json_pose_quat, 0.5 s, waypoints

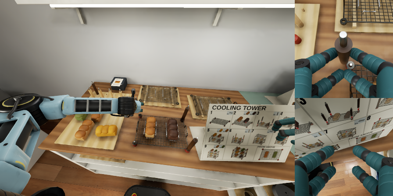R 352 -482 1081, 17 -4 -99, -21 -98 0, 27, tips 19 -22 131, 19 21 131, -19 21 131, -19 -21 131. L 524 119 969, 64 1 -77, 1 -100 0, 14, tips 19 15 131, 19 -15 131, -19 -6 128, -19 6 128. Base. Head 6 44. Camera 135 7 1430, 72 8 -69, 10 -99 0
{"right": {"position": [0.352, -0.482, 1.081], "rotation": [0.010, 0.991, -0.105, 0.086], "gripper": 0.027, "thumb": [0.019, -0.022, 0.131], "index": [0.019, 0.021, 0.131], "middle": [-0.019, 0.021, 0.131], "ring": [-0.019, -0.021, 0.131]}, "left": {"position": [0.524, 0.119, 0.969], "rotation": [0.002, -0.940, -0.002, -0.342], "gripper": 0.014, "thumb": [0.019, 0.015, 0.131], "index": [0.019, -0.015, 0.131], "middle": [-0.019, -0.006, 0.128], "ring": [-0.019, 0.006, 0.128]}, "base": [0.000, 0.000, 0.000], "head": [0.105, 0.766]}

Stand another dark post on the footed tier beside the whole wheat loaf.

{"right": {"gripper": 0.026, "thumb": [0.019, -0.022, 0.132]}, "left": {"position": [0.520, 0.112, 0.968], "rotation": [0.001, -0.940, -0.001, -0.341], "gripper": 0.000, "thumb": [0.019, 0.005, 0.127], "index": [0.019, 0.003, 0.124], "middle": [-0.019, 0.002, 0.124], "ring": [-0.019, -0.002, 0.124]}, "head": [0.104, 0.766]}
